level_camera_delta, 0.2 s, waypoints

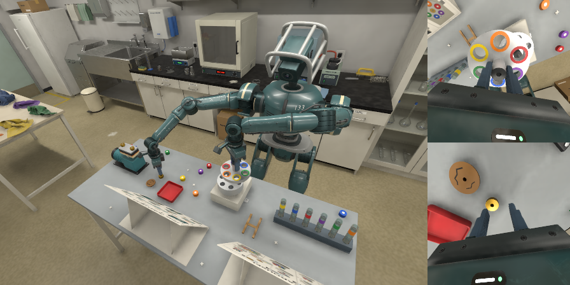R -399 897 884, -1 100 1, -28 -2 96, 42. L 43 659 651, 0 100 -1, -34 1 94, 28. Base. Camera 943, -5 63 78, 100 8 0

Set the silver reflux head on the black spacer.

R500500500 L485498537500500500473 B500500500
